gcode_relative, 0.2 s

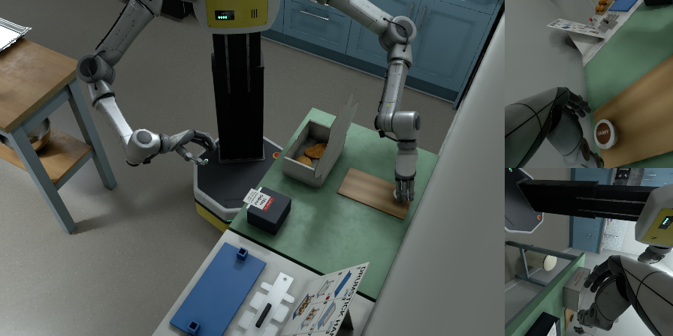R 556 -137 168, 37 79 -50, -91 42 0, 42, tips 14 22 134, 25 80 135, 6 80 135, -11 80 131. L 674 534 74, 10 27 -96, -94 34 0, 82, tips 11 -2 134, 25 -100 136, 7 -99 135, -11 -99 131. Base. Camera 1632 -50 1449, -62 4 -78, 8 100 -1

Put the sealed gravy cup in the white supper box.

T2 G91 G1 X-1.0 Y1.1 Z-19.6 A0.0 B0.0 C0.0 S64.6
T2 M100 (thumb) 1.4 -6.4 0.1
T2 M100 (index) 0.0 7.4 0.0
T2 M100 (middle) 0.0 7.3 0.0
T2 M100 (ring) 0.0 6.2 0.0
